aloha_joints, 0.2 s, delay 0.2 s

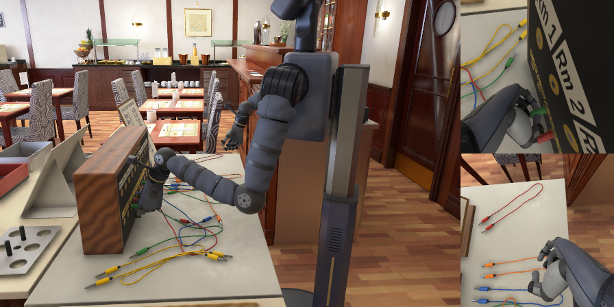R joints 82 74 -118 120 -131 46 -15, 456 -293 140, 40 64 -65, 8 -74 -67, 11, tips 17 28 106, 17 66 108, 7 43 74, -10 40 66, -21 39 59. L joints 7 13 -5 101 3 -86 140, 546 283 79, 70 -32 -64, 31 -67 67, 1, tips 16 -35 106, 18 -58 109, 6 -45 63, -10 -43 56, -22 -42 51. Torso joints 791. Camera -140 1189 635, 33 -89 -31, -93 -35 1
[0.129, 0.229, -0.082, 1.767, 0.049, -1.503, 2.444, 0.01, 0.016, -0.035, 0.106, 0.018, -0.058, 0.109, 0.006, -0.045, 0.063, -0.010, -0.043, 0.056, -0.022, -0.042, 0.051, 1.438, 1.296, -2.058, 2.094, -2.294, 0.802, -0.255, 0.12, 0.017, 0.028, 0.106, 0.017, 0.066, 0.108, 0.007, 0.043, 0.074, -0.010, 0.040, 0.066, -0.021, 0.039, 0.059, 0.791]

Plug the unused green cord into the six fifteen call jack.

[0.125, 0.229, -0.083, 1.773, 0.048, -1.506, 2.445, 0.06, 0.015, -0.032, 0.106, 0.018, -0.061, 0.108, 0.006, -0.045, 0.063, -0.010, -0.043, 0.056, -0.022, -0.042, 0.051, 1.438, 1.296, -2.058, 2.094, -2.294, 0.802, -0.255, 0.12, 0.017, 0.028, 0.106, 0.017, 0.066, 0.108, 0.007, 0.044, 0.074, -0.010, 0.040, 0.066, -0.021, 0.039, 0.059, 0.791]
